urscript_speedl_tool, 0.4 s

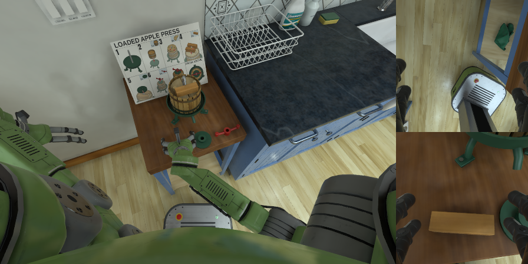R -86 695 328, -18 71 68, 96 -1 27, 109, tips 18 -63 147, 18 62 147, -18 62 147, -18 -62 147. L -483 572 244, 4 99 15, 87 -10 48, 126, tips 18 74 147, 18 -74 147, -18 -74 147, -18 74 147. Base. Head 0 62. Camera 1563, 0 88 47, 100 0 0

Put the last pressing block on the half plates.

speedl(in_tool([-0.036, 0.000, 0.056, 0.00, 0.00, 0.00]), a=5) # right
rq_move(34) # right
set_thumb([0.000, 0.000, 0.000]) # right
set_index([0.000, 0.000, 0.000]) # right
set_middle([0.000, 0.000, 0.000]) # right
set_ring([0.000, 0.000, 0.000]) # right
speedl(in_tool([0.000, 0.000, 0.000, 0.00, 0.00, 0.00]), a=5) # left
rq_move(0) # left
set_thumb([0.000, 0.000, 0.000]) # left
set_index([0.000, 0.000, 0.000]) # left
set_middle([0.000, 0.000, 0.000]) # left
set_ring([0.000, 0.000, 0.000]) # left
set_base([0.000, 0.000, 0.000])
set_head([0.00, 0.00])
